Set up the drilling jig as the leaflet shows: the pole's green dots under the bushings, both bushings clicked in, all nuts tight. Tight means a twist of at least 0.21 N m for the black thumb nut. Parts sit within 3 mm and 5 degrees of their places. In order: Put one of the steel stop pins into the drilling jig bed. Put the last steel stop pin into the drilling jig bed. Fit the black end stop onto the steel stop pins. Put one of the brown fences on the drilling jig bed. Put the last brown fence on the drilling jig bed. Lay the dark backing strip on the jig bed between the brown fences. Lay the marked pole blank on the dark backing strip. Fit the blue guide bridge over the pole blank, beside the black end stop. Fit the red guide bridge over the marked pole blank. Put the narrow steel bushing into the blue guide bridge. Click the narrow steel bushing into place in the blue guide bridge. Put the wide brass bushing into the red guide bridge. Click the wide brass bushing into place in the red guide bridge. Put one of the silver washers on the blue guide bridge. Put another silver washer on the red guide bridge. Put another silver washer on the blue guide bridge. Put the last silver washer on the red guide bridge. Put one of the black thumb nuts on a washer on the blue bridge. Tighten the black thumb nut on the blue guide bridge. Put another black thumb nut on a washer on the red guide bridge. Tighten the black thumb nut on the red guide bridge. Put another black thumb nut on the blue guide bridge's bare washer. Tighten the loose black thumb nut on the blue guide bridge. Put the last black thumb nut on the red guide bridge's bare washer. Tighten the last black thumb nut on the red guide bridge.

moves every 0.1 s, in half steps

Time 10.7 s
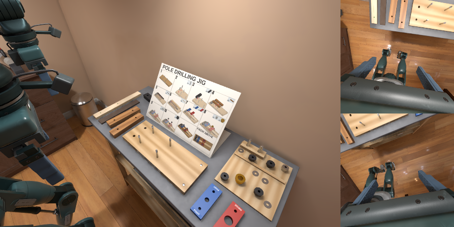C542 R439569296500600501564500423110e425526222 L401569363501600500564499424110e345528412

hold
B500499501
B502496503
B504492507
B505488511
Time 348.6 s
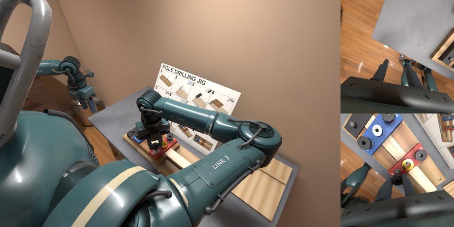C542 R483631348500600500597500526027e545575307 L403622397500600500588500452047e330565378

R501518506
R501516506
R502512502
R500510500
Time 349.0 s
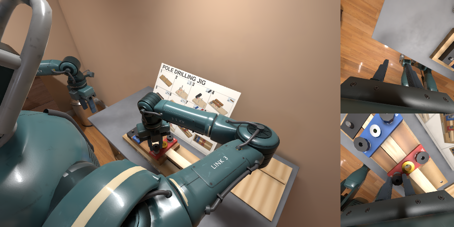C542 R483634349500600500597500526027e544577307 L403622397500600500588500452047e330565378

R500508500502500500500
R500506500
hold
hold
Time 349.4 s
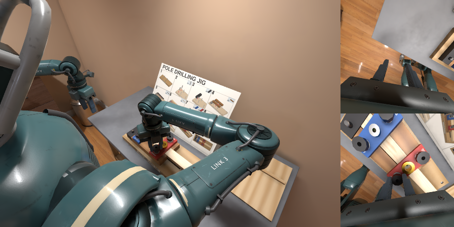C542 R483635349500600501597500526027e545577307 L403622397500600500588500452047e330565378

R498504500500544500500
R498504500500590500500
R498504500502606500500
R498504500502606502500
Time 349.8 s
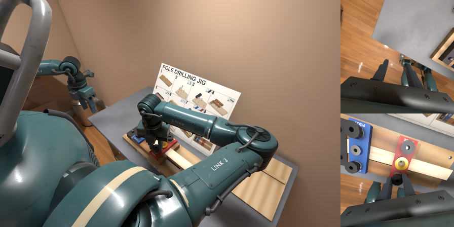C542 R483635349501600501593499464027e544579307 L403622397500600500588500452047e330565378

R498504500502608502500
R498504500502608502500
R498502500502606502500
R496502501502606502500
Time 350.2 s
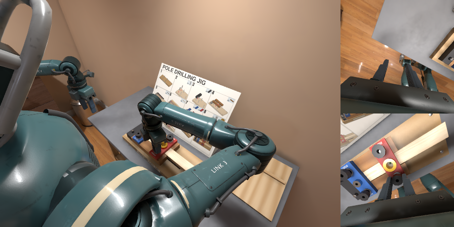C542 R484635349501600500538499407027e544582306 L403622397500600500588500452047e330565378

R496502501502608502500
R496502501504608503500
R496502501504606503500
R496502501504606503500
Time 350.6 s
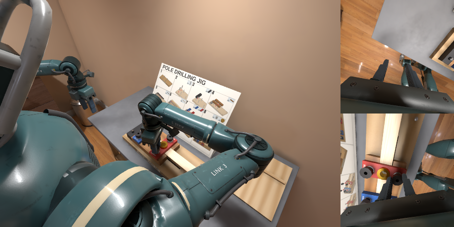C542 R484635349500600500459500409027e544585306 L403622397500600500588500452047e330565378

R495502503502608500500e498510500
R497502504502608500500
R497502504504608501500
R497502504504608501500
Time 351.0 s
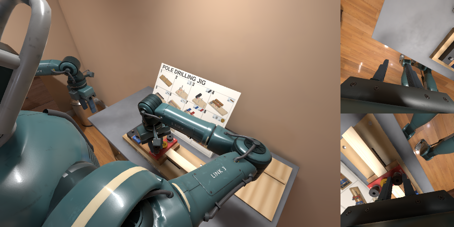C542 R483635349500600499409500458027e543587305 L403622397500600500588500452047e330565378

R497502504502606500500
R497502504502606500500
R497500504502608500500
R497500506502608500500
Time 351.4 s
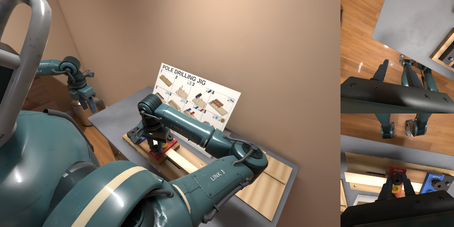C542 R483635349500600499411501546027e542591305 L403622397500600500588500452047e330565378

R497500504504608501500e498508500
R499500504504608501500e504490501
R499500504502606500500
R499500504502608502500
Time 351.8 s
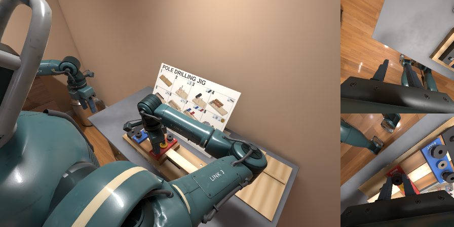C542 R483635349501600500463501593027e542592305 L403622397500600500588500452047e330565378

R499500504502608502500
R499500504502600500500e496510499
R499500504502562500500
hold
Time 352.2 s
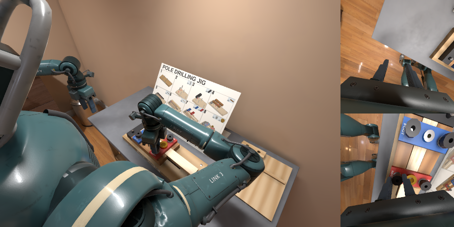C542 R483636349500600499530501595027e541594305 L403622397500600500588500452047e330565378

R500500502502504500500
hold
hold
R499500504502500500510
R499500504502500500508
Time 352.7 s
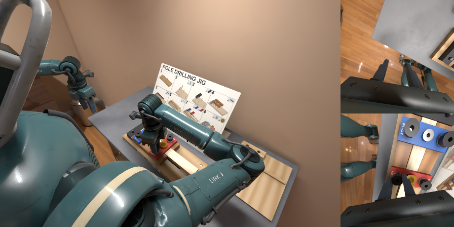C542 R483636349500600499531500595027e541594305 L403622397500600500588500452047e330565378

R500500502
hold
R500500498500492500500
R500500500500454500500
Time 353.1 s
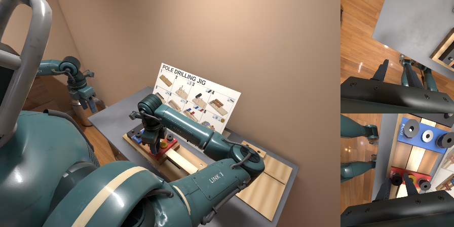C542 R483636349500600500530500595035e541594305 L403622397500600500588500452047e330565378

R500500500500414498500
R500500500500396498500
R500500500500392500500
R500500500500392500500
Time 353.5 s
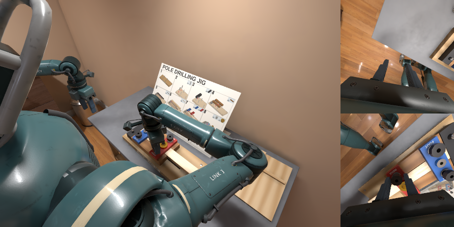C542 R483635349500600501457500590035e542591305 L403622397500600500588500452047e330565378

R500500500500392498500
R500500500498392498500
R500500500498394500500
R500500500500392500500
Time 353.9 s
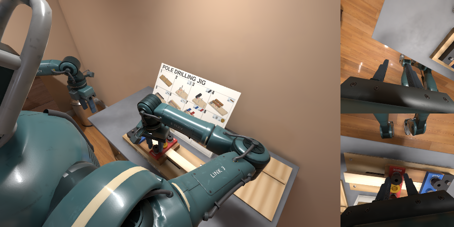C542 R483636349500600500405500530035e543588306 L403622397500600500588500452047e330565378

R500500498500392500500
R500500498500392500500
R502500500500392498500
R500500500500392498500
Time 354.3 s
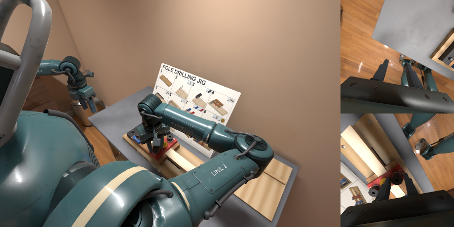C542 R483635349501600501414501450035e544585306 L403622397500600500588500452047e330565378

R498500500498394500500
R500498500498394500500
R502500500500392500500
R500500500500392500500e504482501
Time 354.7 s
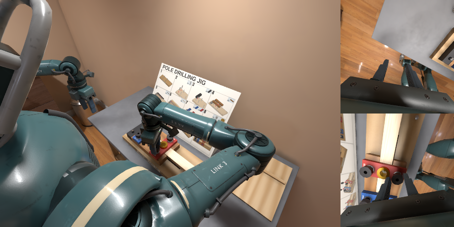C542 R483635349500600500478500402035e544582306 L403622397500600500588500452047e330565378

R500500500500392500500
R500500500500394500500
R500500500500394500500
R500500500498392498500
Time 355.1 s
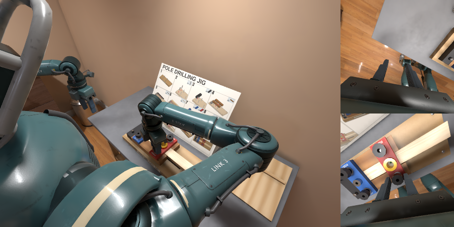C542 R483635349500600501548501412035e545579306 L403622397500600500588500452047e330565378

R500500500498392498500
R500500500500394500500
R500500500500392500500
R500500500500392500500
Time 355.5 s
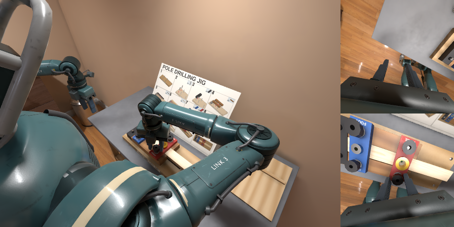C542 R483635349500600501599500486035e545577307 L403622397500600500588500452047e330565378

R500500500500392498500
R500500500500392498500
R500500500498400500500
R500500500498438500500
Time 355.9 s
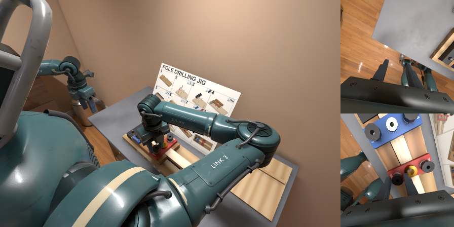C542 R483635349500600500579500562035e545576307 L403622397500600500588500452047e330565378

hold
hold
hold
R500500500500500500465
hold
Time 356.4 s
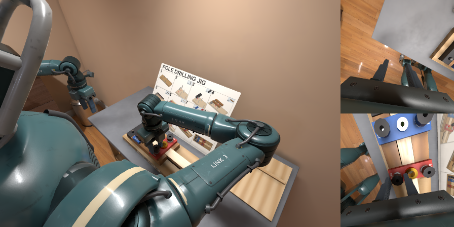C542 R483635349500600500573500569033e544575307 L403622397500600500588500452047e330565378

hold
hold
R500500500500526500500e500496500
R500500500500568500500
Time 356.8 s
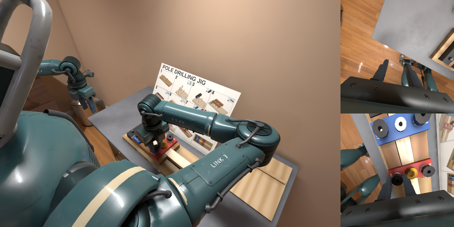C542 R483635349500600500574500567028e544575307 L403622397500600500588500452047e330565378

R500500500502598500500
R500500500502606500500
R498500500502608500500
R498500500502608500500
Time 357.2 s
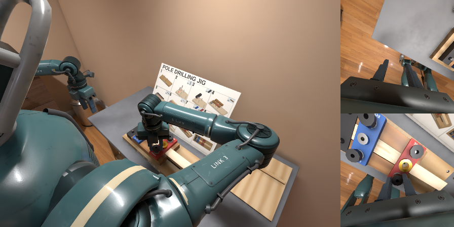C542 R483635349501600500599499489028e544577307 L403622397500600500588500452047e330565378

R498500500502606502500e500506498
R498500500500606502500
R498500500500608502500
R498500500502608502500
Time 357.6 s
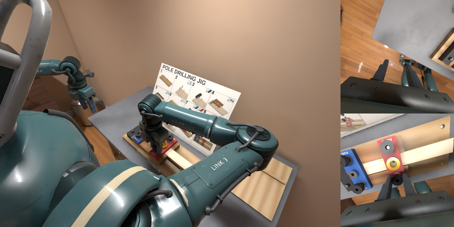C542 R484635349501600500568499427028e544579307 L403622397500600500588500452047e330565378

R496500499502608502500
R496500501502608502500
R496500501502608502500
R496498501504606501500
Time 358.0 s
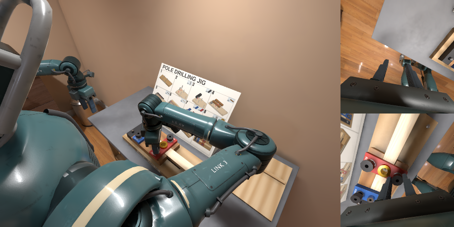C542 R484636349501600499492499400028e544582306 L403622397500600500588500452047e330565378

R496498501504608501500
R495498503504608503500e500506498
R497498504504606503500
R497498504502608500500
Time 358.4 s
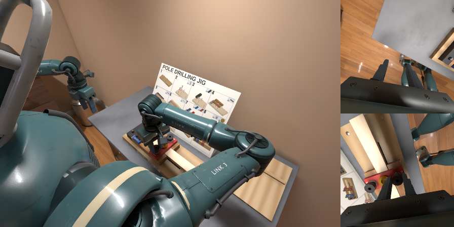C542 R483636349500600500416500446028e544584306 L403622397500600500588500452047e330565378

R497498504502608500500
R497498504504608501500
R497498504504608501500
R497498504502608500500
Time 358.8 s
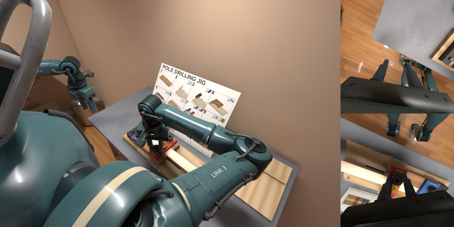C542 R483636349500600500403500526028e543587305 L403622397500600500588500452047e330565378

R497498504502608500500
R499498504502608500500
R499498504502608502500
R499498504502608500500
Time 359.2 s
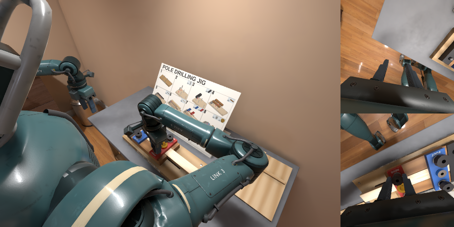C542 R483636349500600500454501589028e542591305 L403622397500600500588500452047e330565378

R499498504502606500500e496510499
R499498504504608501500
R499498504502584500500
R499498504502538500500
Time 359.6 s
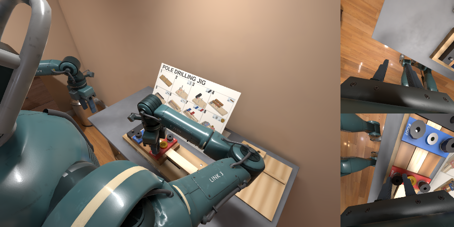C542 R483636349501600499526500596028e541594305 L403622397500600500588500452047e330565378

hold
hold
R500498502502500500510
R500498502502500500507
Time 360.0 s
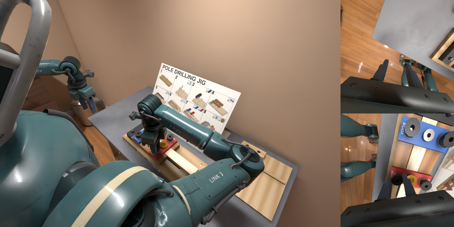C542 R483636349501600500531500595030e541594305 L403622397500600500588500452047e330565378

R500498502
hold
R500500500500492500500
R500500500500454500500
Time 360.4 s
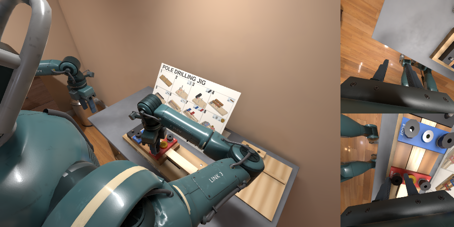C542 R483636349501600500530500595035e541594305 L403622397500600500588500452047e330565378

R500500500500414500500
R500500500500396500500
R500500500500392500500
R500500500500392498500
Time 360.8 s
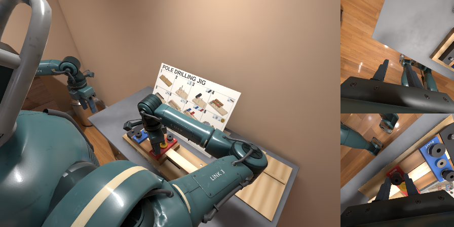C542 R483636349500600500467500594035e542591305 L403622397500600500588500452047e330565378

R500500498500392498500
R500500498498392500500
R500500500498394500500
R500500500500394500500
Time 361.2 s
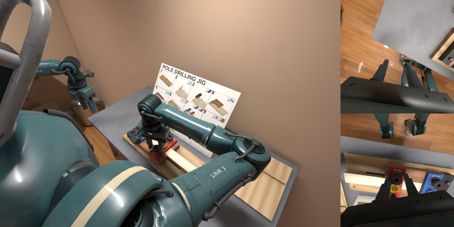C542 R483636349500600500404500530035e543588305 L403622397500600500588500452047e330565378

R500500500500392500500
R500500500500392498500
R502500500500394498500
R500500500500392500500
